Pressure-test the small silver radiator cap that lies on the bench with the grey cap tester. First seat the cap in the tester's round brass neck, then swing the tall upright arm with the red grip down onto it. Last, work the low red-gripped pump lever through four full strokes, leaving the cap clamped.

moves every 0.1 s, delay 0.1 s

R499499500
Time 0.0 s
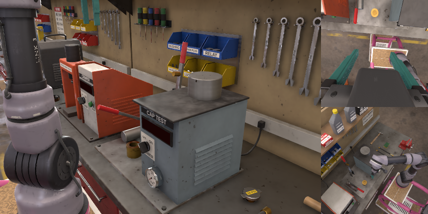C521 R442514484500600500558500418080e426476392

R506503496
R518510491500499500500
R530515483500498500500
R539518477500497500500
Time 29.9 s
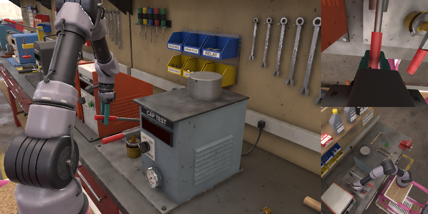C521 R437621524486599490558500419022e443498454

R504487502496500506500
R499505498501500499500
R494522494505500493500
R492535493509500488500
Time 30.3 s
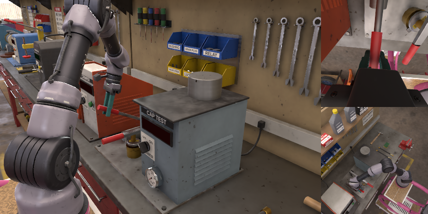C521 R439615525477596484558500419022e447499455

R493542493510500486500
R496544495510499485500
R498543497509499486500
R500536498507499489500
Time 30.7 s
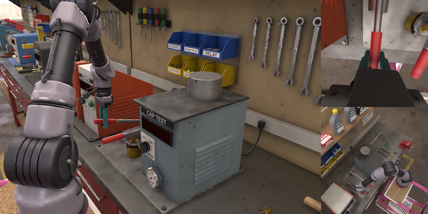C521 R436629523497600499557500418022e437498455

R501527499505499493500
R502517499503499496500
R502509499500499499500
R501498499496500504500
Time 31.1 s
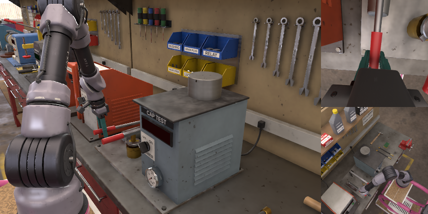C521 R436638523509599507558501418022e428499457

R501483499492500510500
R502470500490500514500
R504465501489500515500
R506465503490500514500
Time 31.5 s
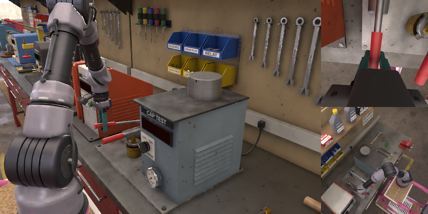C521 R436630523497600498558500419022e437498455

R507467504490500513500
R506476503493500510500
R504485502495500507500
R502494500
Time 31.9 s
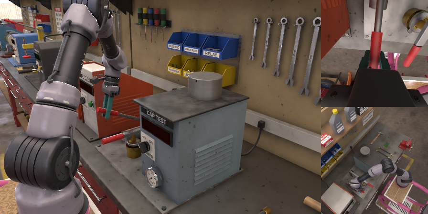C521 R439614525477596483558500419022e448500455

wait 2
R501499499500500500540
R501498499500500500540
R501498499500500500540
R500497499500500500540
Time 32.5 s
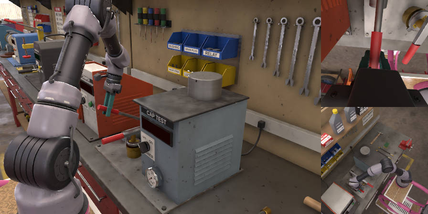C521 R439614525475595482558500419022e448500455

R500496499500500500540
R499494499500500501537
R498483498
R496469496
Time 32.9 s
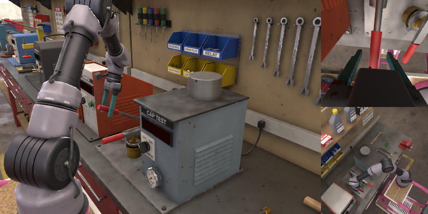C521 R439611525474595482558500419062e448499454

R493455495
R492447494
R492446494
R493452494
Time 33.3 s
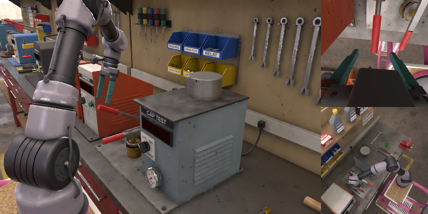C521 R436593523475595482558500419080e445494447

R495470497
hold
R500499499
hold
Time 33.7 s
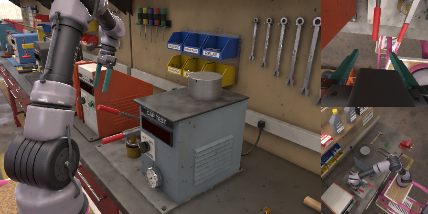C521 R435583522475595482558500419080e443491442

hold
hold
hold
hold
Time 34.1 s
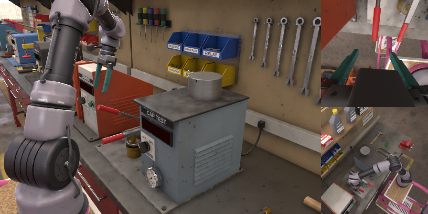C521 R435583522474595482558500419080e443491442

hold
hold
hold
hold
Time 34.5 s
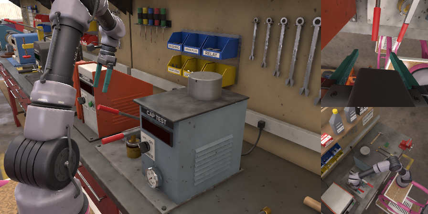C521 R435583522474595482558500419080e443491442

done
